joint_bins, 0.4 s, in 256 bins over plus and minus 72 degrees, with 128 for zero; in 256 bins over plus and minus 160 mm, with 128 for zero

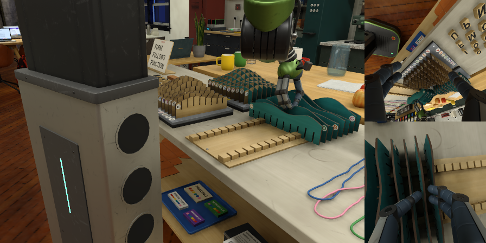R joints -20 17 76 -33 -82 -143, 538 -134 88, -29 -25 -92, -90 39 17, 12, tips 0 -15 145, 12 14 147, -12 14 147. L joints 68 -5 118 51 -88 147, 338 485 209, 30 -31 -90, 93 31 20, 94, tips 0 56 146, 12 -55 147, -12 -55 146. Torso joints 816. Base. Camera -376 -434 381, 72 60 -36, 64 -77 -1

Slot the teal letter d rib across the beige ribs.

128 128 128 128 128 128 15 128 131 128 128 124 128 128 124 128 128 128 128 128 128 128 192 128 128 128 128 128 128 128 128 128 128 128 128 128
